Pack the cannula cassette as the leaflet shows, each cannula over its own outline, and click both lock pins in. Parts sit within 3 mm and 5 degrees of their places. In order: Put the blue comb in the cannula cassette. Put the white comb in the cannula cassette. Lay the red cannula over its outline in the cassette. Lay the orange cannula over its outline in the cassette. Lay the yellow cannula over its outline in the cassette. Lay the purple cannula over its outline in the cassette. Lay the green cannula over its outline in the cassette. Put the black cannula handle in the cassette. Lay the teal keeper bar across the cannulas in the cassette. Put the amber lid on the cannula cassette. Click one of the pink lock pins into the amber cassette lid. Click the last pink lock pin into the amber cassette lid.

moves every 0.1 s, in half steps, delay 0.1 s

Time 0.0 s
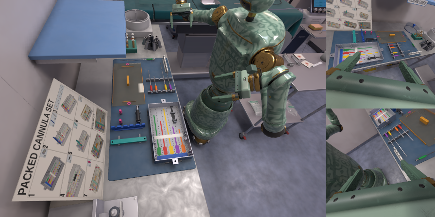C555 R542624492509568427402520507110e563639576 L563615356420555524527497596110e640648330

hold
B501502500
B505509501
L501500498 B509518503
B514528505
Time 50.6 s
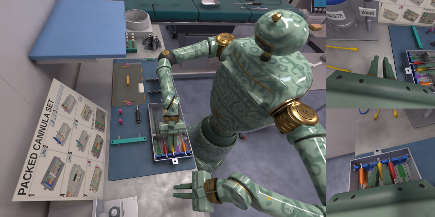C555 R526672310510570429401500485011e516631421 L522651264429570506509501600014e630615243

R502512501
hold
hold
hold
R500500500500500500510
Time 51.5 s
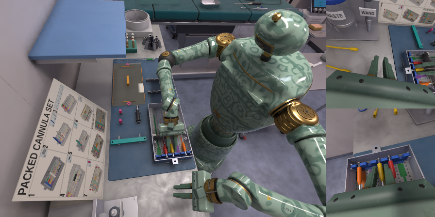C555 R525674310510570429401500485020e517633421 L522651264429570506509501600014e630615243

R502466505
R499444518
R499432538
R499440564
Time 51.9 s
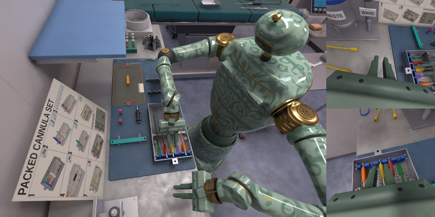C555 R525666312510570429401499485020e516630423 L522651264429570506509501600014e630615243

R499466589e491474586
R500488605
R500500612
R502506613
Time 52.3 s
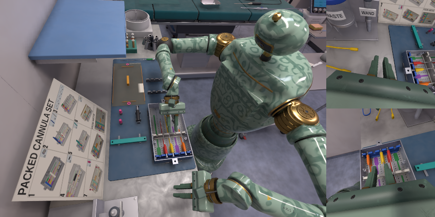C555 R525660331510570429401499485020e514624439 L522651264429570506509501600014e630614243

R502506613
R501504610
R502506613
R502506613
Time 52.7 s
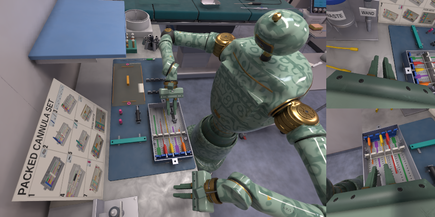C555 R525660354510570429401499485020e519624462 L522651264429570506509501600014e630614243

R502506613
R500506612
R499506614502498501500
R502508613
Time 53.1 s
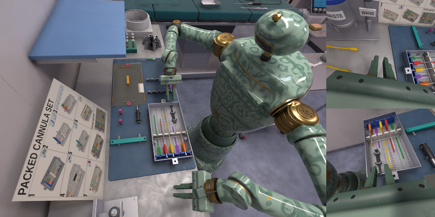C555 R525662377510570429401500485020e532622485 L522651264429570506509501600014e630614243

R502506613
R500506612
R501506615
R501506610
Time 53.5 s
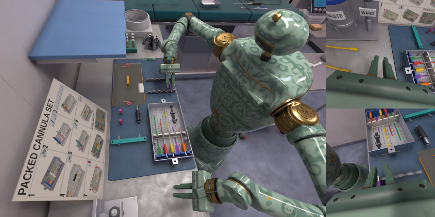C555 R525663400510570429401499485020e551617501 L522651264429570506509501600014e630614243

R500504607
R500504591e570482527
R501504569
R500502541
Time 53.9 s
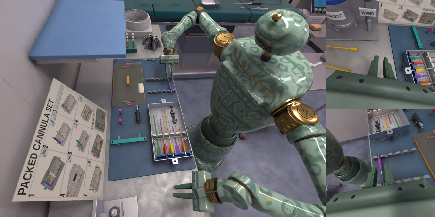C555 R525663420510570429401499485020e568611509 L522651264429570506509501600014e630614243

R501502519503500499500
hold
hold
R504504484
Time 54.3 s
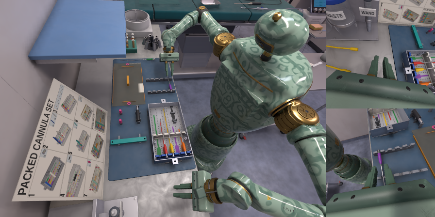C555 R525664424510570430401500485020e572610510 L522651264429570506509501600014e630614243

R508510465
R511520447501500498500
R512530436
R510540448
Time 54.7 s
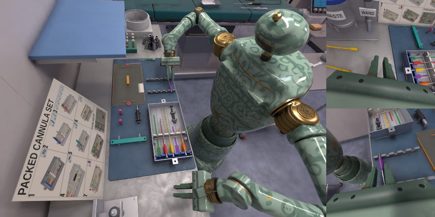C555 R527667415511571430401500485020e567612509 L522651264429570506509501600014e630614243

R508544468
R504538484
R503528490
R502516496
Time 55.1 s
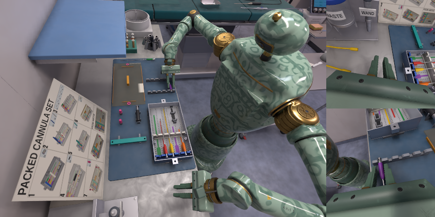C555 R528674409511570430401501485020e560615506 L522651264429570506509501600014e630614243

hold
hold
hold
R500498500500500500480
hold
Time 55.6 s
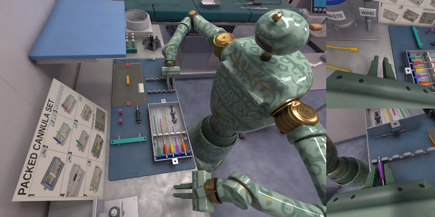C555 R528677409511571430401500485020e559616506 L522651264429570506509501600014e630614243

hold
hold
R502488501
R502470501
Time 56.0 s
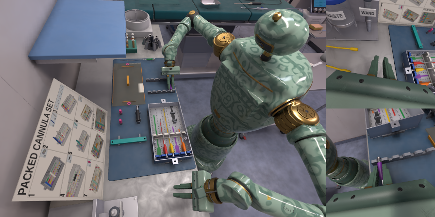C555 R528676409511571430401501485012e559616506 L522651264429570506509501600014e630614243

R501450494
R500432479498502499500
R502438451
R506462419
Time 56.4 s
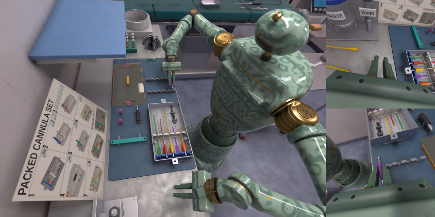C555 R528665406510570430401501486012e560614506 L522651264429570506509501600014e630614243

R507488396
R506500389
R506502389
R506502389e410524410
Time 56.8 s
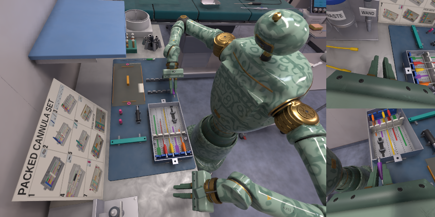C555 R529663388511571430401501485012e543620496 L522651264429570506509501600014e630614243

R508504390e417518402
R508504390
R508504390
R505502391
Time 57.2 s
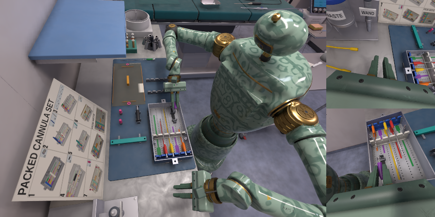C555 R531664362511571430401501485012e526624476 L521651264429570506509501600014e630615243

R507504392
R508504390498500499500
R507506392
R507506392e485504389
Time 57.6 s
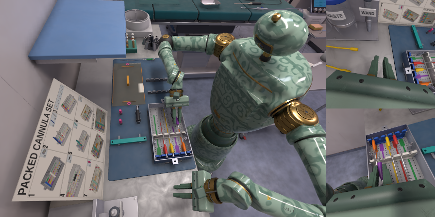C555 R532664339512570430401501485012e516628452 L522651264429570506509501600014e630615243

R505506395
R507504396
R505504412
R502502437
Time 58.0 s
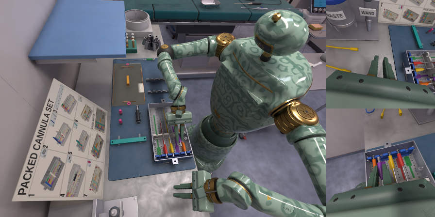C555 R534665317512571430401501485012e515629429 L522651264429570506509501600014e630615243

R500502463
R499502486
hold
hold
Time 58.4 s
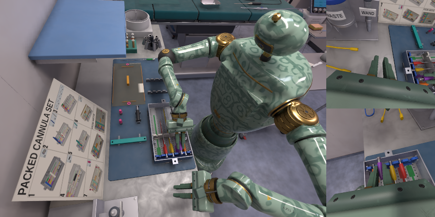C555 R534666310511570430401501485012e516629420 L522651264429570506509501600014e630615243

hold
R498510504
R494520506501500503500
R494528506
R498528504
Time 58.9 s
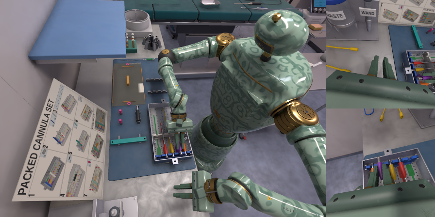C555 R533668311511570430401500485012e516630421 L522651264429570506509501600014e630615243

R502526501
R502520501
R502510501
hold
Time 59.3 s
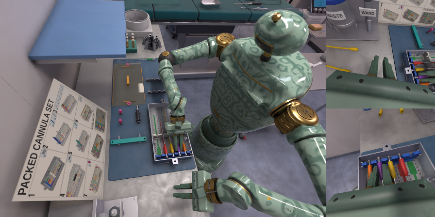C555 R533673311510571430401500485012e517633421 L522651264429570506509501600014e630615243

hold
R500498500500500500510
R500500500500500500508
hold
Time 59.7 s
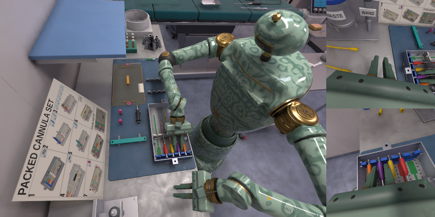C555 R533674311510571430401500485022e517634421 L522651264429570506509501600014e630615243

hold
R502494501
R500476504
R499456511
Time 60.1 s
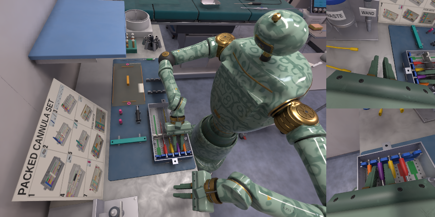C555 R533673311510571430401500485020e517634421 L522651264429570506509501600014e630615243

R495440527502504501500
R490436547506510501500
R479454575513518501500
R472478596518524501500
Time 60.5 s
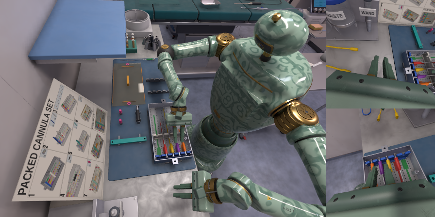C555 R531662318507573432400500490020e514627426 L522651264429570506509501600014e630615243

R468494608519528499500
R470502609519530499500
R469504611522530498500
R470506613523530496500e510466576
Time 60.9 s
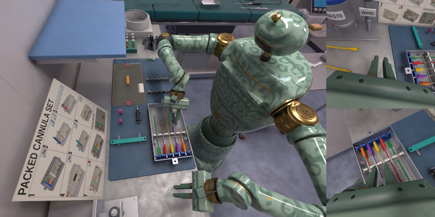C555 R525660340494581441401500511020e513620441 L522651264429570506509501600014e630615243

R471506612521530495500
R471506612519530494500
R471506612520530493500
R471504612520530493500
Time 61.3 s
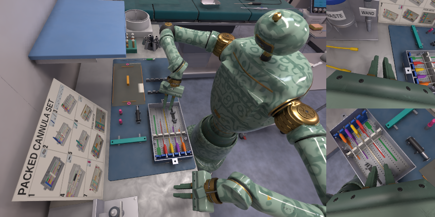C555 R518661363485588455405500532020e517614458 L522651264429570506509501600014e630614243

R473506611520530493500
R473506611519530490500
R471504614519530490500
R473504615519530490500
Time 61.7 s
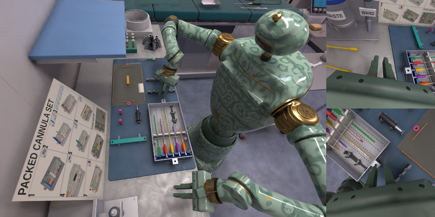C555 R512662386483594470414501551020e523611473 L522651264429570506509501600014e630614243

R475504612518530487500
R476504610517530486500
R474504614517530486500
R476504615515530485500
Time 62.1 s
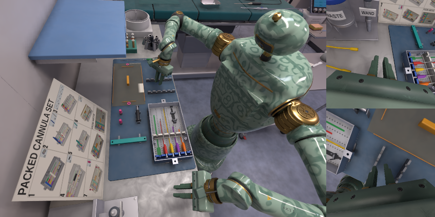C555 R507663409486598485427500568020e532610486 L522651264429570506509501600014e630614243

R478504611515530485500
R478504611513530484500
R478504611514530483500
R478504611512530482500
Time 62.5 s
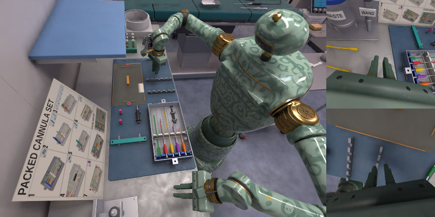C555 R502663429494600495441500581020e542611495 L522651264429570506509501600014e630614243

R478502611511532483500
R476502610510530482500
R478502611510530482500
R479502609508530482500
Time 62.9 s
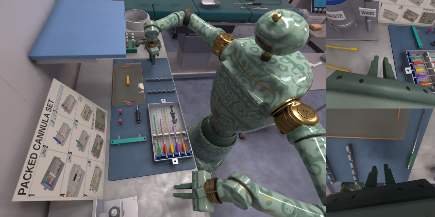C555 R497664454508600502462501593020e548612499 L522651264429570506509501600014e630614243

R479502605508530482500
R480502594507526483500
R485502574505520487500
R492500552503514490500e490492497
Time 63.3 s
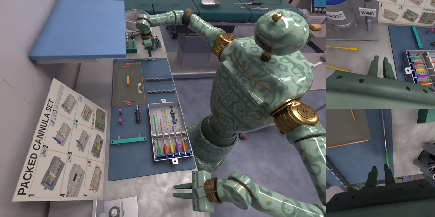C555 R492664474521598503482501598020e549612500 L522651264429570506509501600014e630614243

R496500528
hold
hold
hold
hold
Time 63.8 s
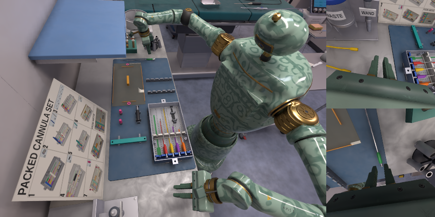C555 R492664479524597503486500599020e548611499 L522651264429570506509501600014e630615243

R504518500500502500510
R507536499
R504552500500500500500
R502556501
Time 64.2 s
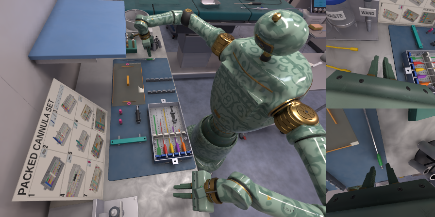C555 R492670479524597503487500599030e548612500 L522651264429570506509501600014e630615243

R502548501
R502534501
R502516501
R502504501502500501500
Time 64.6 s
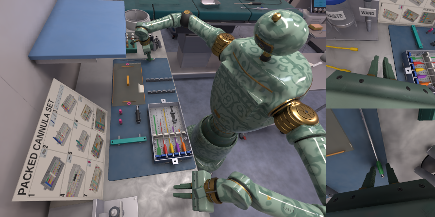C555 R492679479524597503486500599030e547614499 L522651264429570506509501600014e630615243

hold
hold
R500498500500500500470
hold
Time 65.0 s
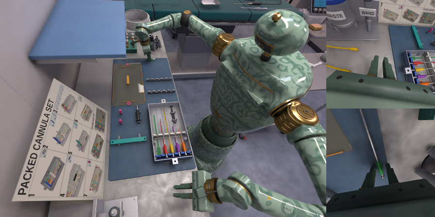C555 R493679479524597504486499599029e548614499 L522651264429570506509501600014e630615243

hold
hold
R500496500
R501480498
R502458496
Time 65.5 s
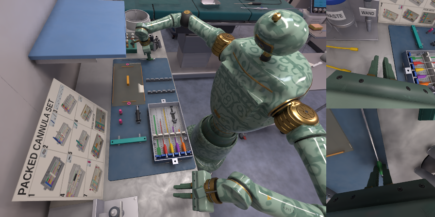C555 R492679479524597504486499599012e547614499 L522651264429570506509501600014e630615243

R503434490
R503422479498504499500
R506440444498514499500
R512466408500524500500
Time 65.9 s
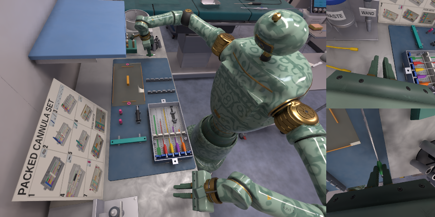C555 R493667477523597503487500599012e548612500 L522651264429570506509501600014e630615243

R514486391500528500500
R512494386498530499500
R512500386498530499500e464494471
R514502387498530499500
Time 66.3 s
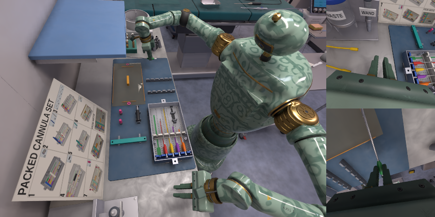C555 R495662459523597500503499600012e543611496 L522651264429570506509501600014e630615243

R514502387497532501500
R513504384498532499500
R513504384498530499500
R512504386498530499500
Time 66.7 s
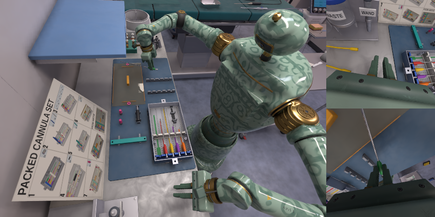C555 R498662433523597494528499596012e535611489 L522651264429570506509501600014e630614243

R512504386497530501500
R512504386497530501500
R513504384499530502500
R512502386500530500500
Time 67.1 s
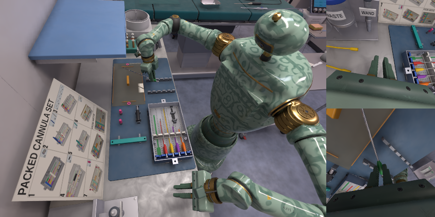C555 R500663412522597490545500589012e526613478 L522651264429570506509501600014e630614243

R512502386498530499500e462510424
R511504388497530501500
R512502386497532501500
R512502386498530499500
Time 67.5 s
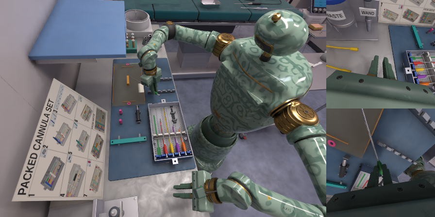C555 R503664386518597485565499576012e518616462 L522651264429570506509501600014e630615243

R512502386498530499500
R512504386499530502500
R512504386499532502500
R510504389497530501500
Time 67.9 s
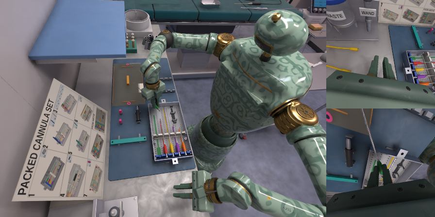C555 R505664362515597481580499560012e514619443 L521651264429570506509501600014e630615243

R511502388497530501500
R513502389500530500500
R513504389500530500500
R511504388499530502500
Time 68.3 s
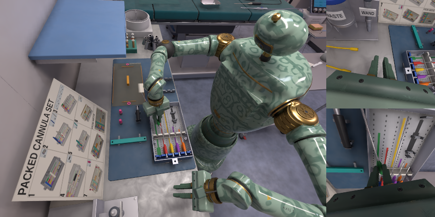C555 R508665339510597479591499541012e514620422 L521651264429570506509501600014e630615243

R511504392499530502500
R510502398499528502500
R508502422497522501500
R504502447497514501500
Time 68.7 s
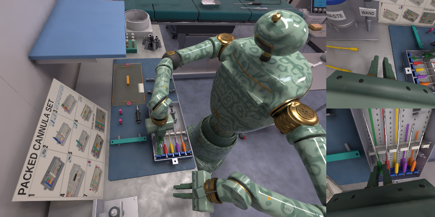C555 R510666317506597478598499522012e521619400 L522651264429570506509501600014e630615243

R500500475499508502500
R500498491
hold
hold
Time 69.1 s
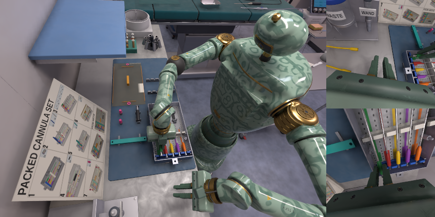C555 R511666310503597477599500515012e525619393 L522651264429570506509501600014e630615243

R499510497499500502500
R498520495501500503500
R499526497501500503500
R500526500
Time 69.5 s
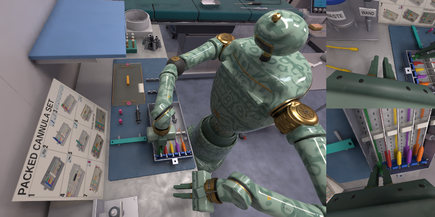C555 R511667309503597476599501515012e525620392 L522651264429570506509501600014e630615243

R499524502
R499516502
R502510501
hold
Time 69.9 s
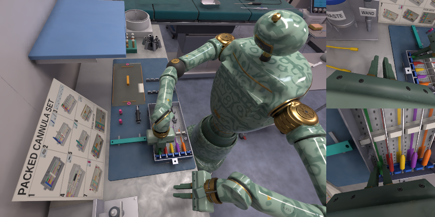C555 R510672309502597476599502515012e526623393 L522651264429570506509501600014e630615243

hold
hold
R501498498
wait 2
R503500499
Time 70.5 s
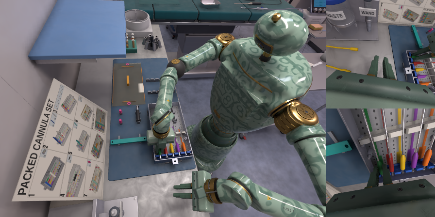C555 R510673309502597477599502515012e526623392 L522651264429570506509501600014e630615243

hold
hold
R501500498
R500500500498500499510
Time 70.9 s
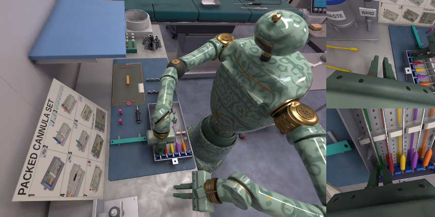C555 R510673308501597477599502515012e526623392 L522651264429570506509501600014e630615243

R500500500498500499508
hold
hold
R502488501
